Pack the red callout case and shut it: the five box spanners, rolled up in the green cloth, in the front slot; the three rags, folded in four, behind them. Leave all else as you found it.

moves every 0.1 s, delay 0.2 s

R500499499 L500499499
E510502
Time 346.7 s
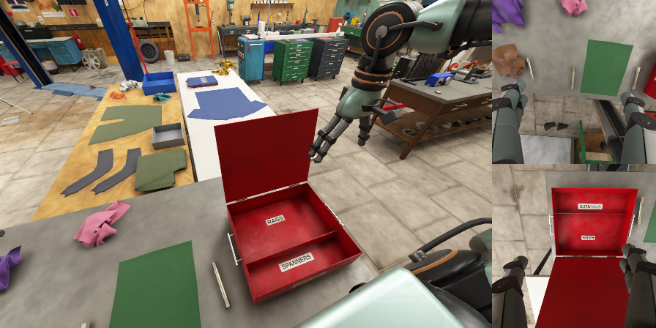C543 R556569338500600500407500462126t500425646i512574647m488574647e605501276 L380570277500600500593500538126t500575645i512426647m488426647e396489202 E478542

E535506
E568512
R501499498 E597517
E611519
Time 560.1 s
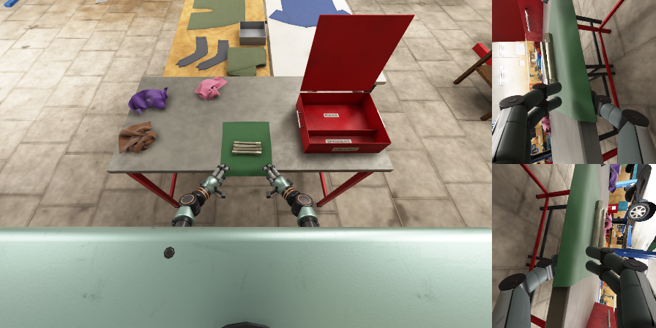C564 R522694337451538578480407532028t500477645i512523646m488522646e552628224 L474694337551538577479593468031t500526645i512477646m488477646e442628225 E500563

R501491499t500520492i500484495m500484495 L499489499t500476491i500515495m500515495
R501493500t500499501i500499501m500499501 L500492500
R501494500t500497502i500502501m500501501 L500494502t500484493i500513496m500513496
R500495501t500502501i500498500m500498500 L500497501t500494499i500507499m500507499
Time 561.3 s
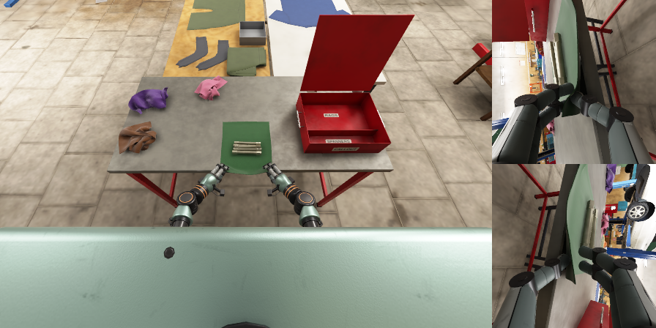C563 R522689337451538578480407532012t500485645i512515647m488514647e552628222 L474689338551537578480593469000t500504641i512492644m488493644e442628223 E500563

Li500499501m500499501
Lt500502501m500499501
Lt500502501m500499501
Ri500499500
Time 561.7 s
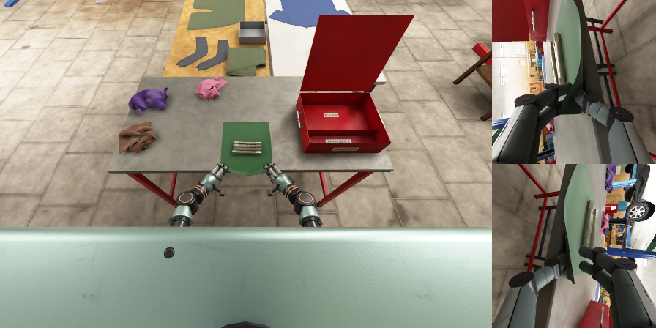C563 R522689337451538578480407532012t500485645i512515647m488514646e552628222 L474689338551537578480593469001t500509644i512490646m488491646e442628223 E500563

Rt500504500i500494500m500495500 Lt500495498i500504499m500504499
Lt500486493i500511495m500511495
Rt500504500i500494500m500495500 Lt500479488i500517492m500517492
Rt500504500i500494500m500495500 Lt500481489i500516492m500515493
Rt500504500i500494500m500495500
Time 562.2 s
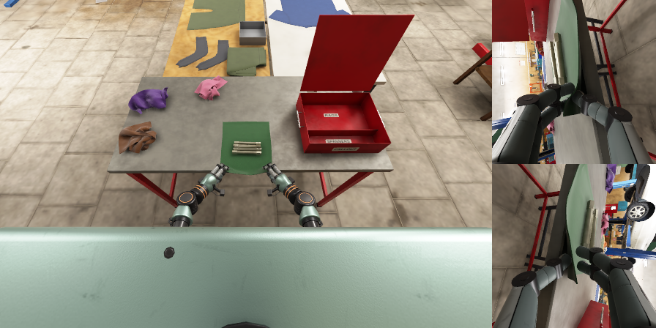C563 R522689337451538578480407532004t500489645i512509647m488510647e552628222 L474689338551537578480593469000t500505643i512493645m488495644e442628223 E500563

Rt500504500i500494499m500495500
Rt500505500i500494499m500495500
Rt500505500m500494500
Rt500504499
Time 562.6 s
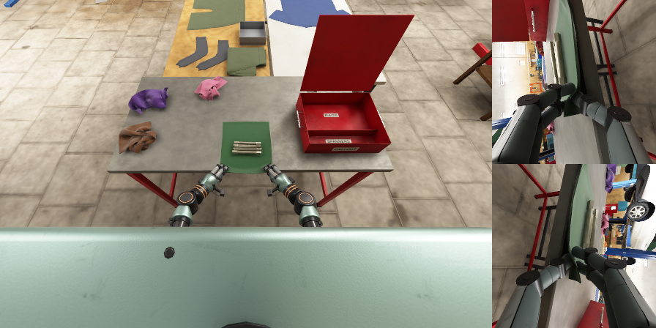C563 R522689337451538578480407532000t500492646i512505647m488506647e552628222 L474689338551537578480593469000t500504643i512494645m488495644e442628223 E500563

Rt500512494i500489495m500490495
Rt500521488i500482491m500482491
R500497500499499500500t500527483i500477487m500478487 L499497500499500501500
R501494501498499499500t500526484 L499494501498500502500
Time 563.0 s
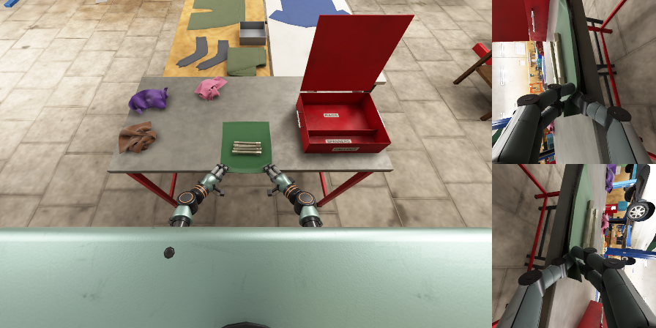C563 R522689337451538578480407532000t500493646i512503647m488504647e552628222 L474689338551537578480593469000t500504643i512494645m488495644e442628223 E500563

R502490503497500498500i500478488 L499491502497500502500
R502487504495500497500m500480489 L498487504495501503500
R502485506494500496500 L498485506494500504500
R501485507494501496500 L498485508494499504500
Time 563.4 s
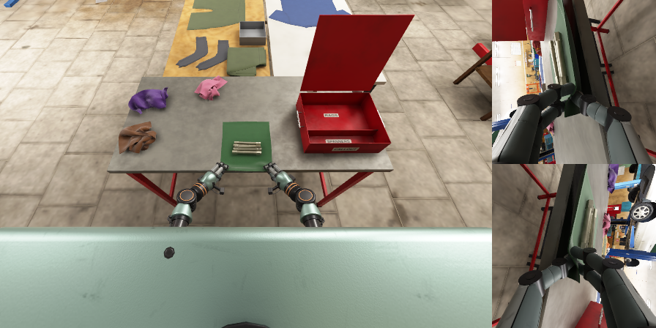C563 R523686339451543576477410536000t500494645i512503647m488503647e552628222 L473686339550543575476590464000t500504643i512494645m488495644e443628223 E500563

R501485508495502496500 L499485509495499504500
R501486509495502496500 L499486509495499503500
R501486510495501497500 L499486509495498503500
R501487510495501497500 L499487510495498504500
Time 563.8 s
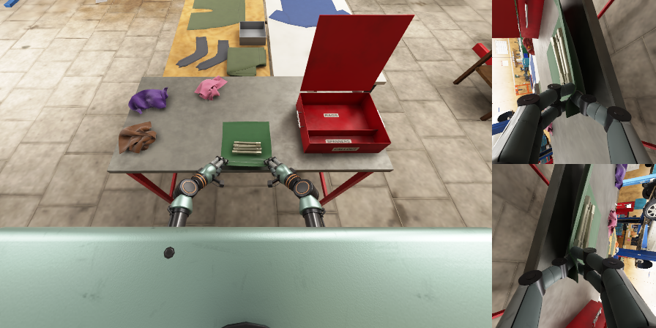C563 R523680342455552573473415544000t500494645i512503647m488503647e549628223 L473680343546552572472586456000t500504643i512494645m488495644e445628224 E500563

R501488511495501497500 L500488512495499504500
R501490512494501497500 L500490512494499503500
R501492513493501498500 L499491512493499501500
R501492514492501498500 L499492514492499500500
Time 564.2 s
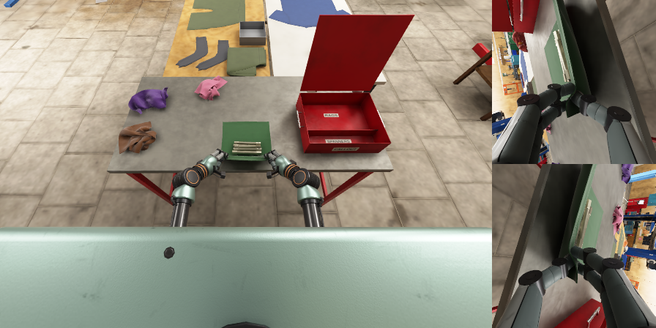C563 R523676347459559569471420552000t500494645i512503647m488503647e546628228 L473676348542560568469580449000t500504643i512494645m488495644e448628229 E500563

R501493514492501499500 L498493515492499501500
R501494515492500499500 L499494515493500501500
R501495515492500500500 L499495515493500501500
R502496515493501500500 L499497515492499501500
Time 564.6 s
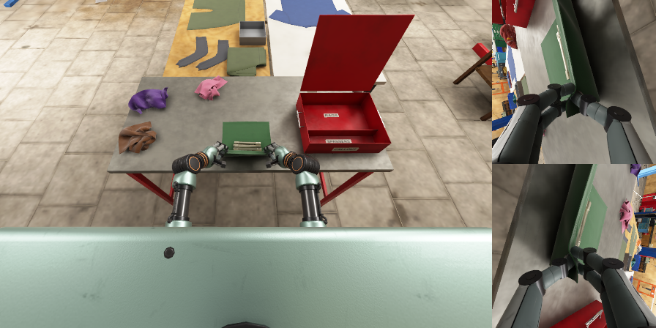C564 R523673353460568562471427561000t500495645i512503647m488503647e545629238 L473673354541567562470574440000t500504643i512494645m488495645e449629238 E500563

R501499515493501499500 L499499515492499500500
R501500515492501499500 L499500515492499501500
R501501515492501499500 L499502515493498501500
R501503515493502499500 L500503515493498501500
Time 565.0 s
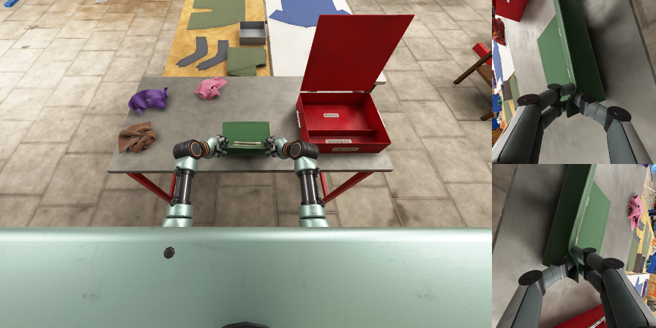C564 R523673360462574555472434570000t500495645i512503647m488503647e545628248 L473673361539575554471566431000t500504643i512494645m488495645e449628249 E500563

R501504514493502499500 L499504514493498501500m500514493
R501504513493502499500 L499504513492498501500
R501505513493502498500 L499506512492499502500
R501507512493501498500 L499507512493499502500
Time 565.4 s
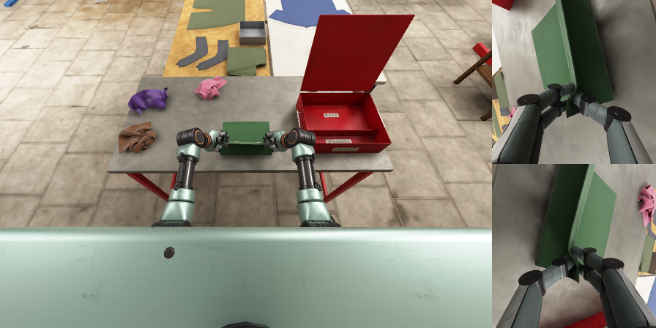C564 R523675366464580548474442577000t500495645i512503647m488503647e546626259 L473675367536580547473557423000t500504643i512494645m488495645e449626260 E500563

R501508512493501497500 L499508512493498503500
R501509511493502496500 L500509511493498504500
R500509511493502494500 L500509511493498506500
R500510510493502493500 L500510510494498507500
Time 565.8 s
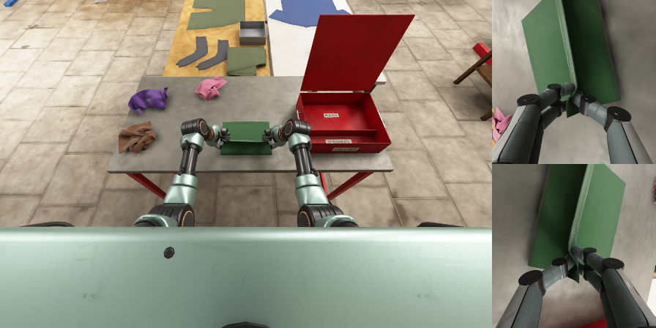C564 R523679372469586540474452584000t500495645i512503647m488503647e545622269 L473679372532587539473548416000t500504643i512494645m488495645e450622270 E500563

R500509509494502493500 L500510509495498507500
R501508508496502494500 L500509508495498506500
R501507506497502494500 L500506506496498506500
R501505503498501495500 L499504503498499505500
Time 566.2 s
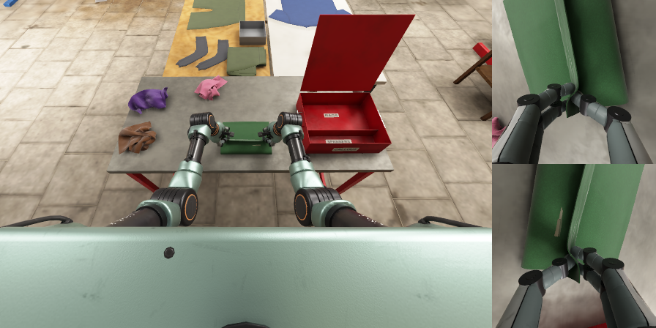C564 R523684376479592533473462589000t500495645i512503647m488502647e543617278 L474684376522592532472538412000t500504643i512494645m488495645e452616279 E500563

R501502502499500497500 L499502501
L499500499500500501500
hold
hold
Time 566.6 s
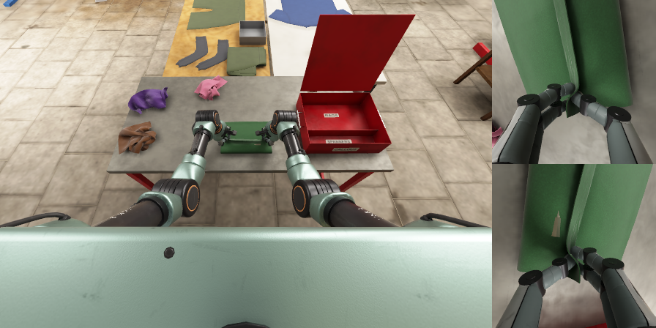C564 R523685377483594531473465590000t500495645i512503647m488502647e542614281 L474685377517594531472535411000t500504643i512493645m488495645e453614282 E500563

hold
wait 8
R501499498 L500499499
R499498498 L501499499
R498498499 L502498499
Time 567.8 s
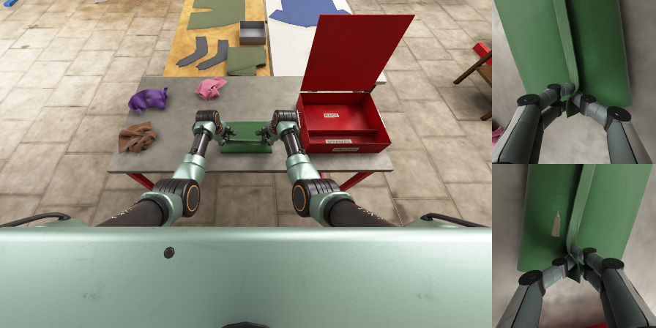C564 R523685377483594531473465590000t500495645i512503647m488502647e542614281 L474685377517594531472535410000t500504643i512494645m488495645e453614282 E500563

R498498499 L502498499
R498499499500500500500
hold
L501499498
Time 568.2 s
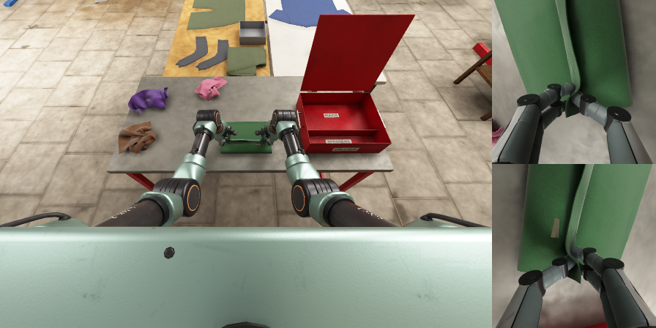C564 R522685377483594531473465590000t500495645i512503647m488502647e541614281 L474685378517594531472535411000t500504643i512494645m488495645e454614282 E500563

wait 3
L500499499
hold
R500500499 L500500500
R500501500 L500501500
R501502501 L500502501
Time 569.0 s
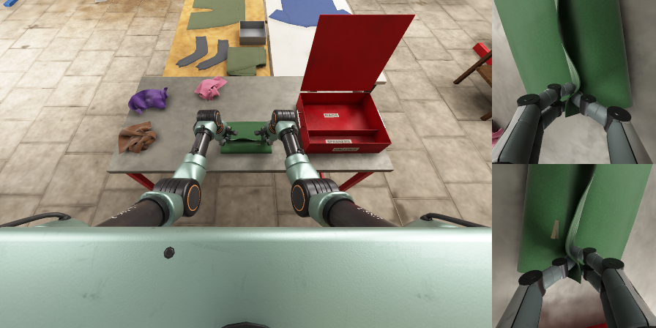C564 R522685377483594531473465590000t500495645i512503647m488502647e541614281 L475685378517594531471535411000t500504643i512494645m488495645e454614282 E500563

R501503501 L500503501
R500502501 L500502501
R500500500500500500500
hold
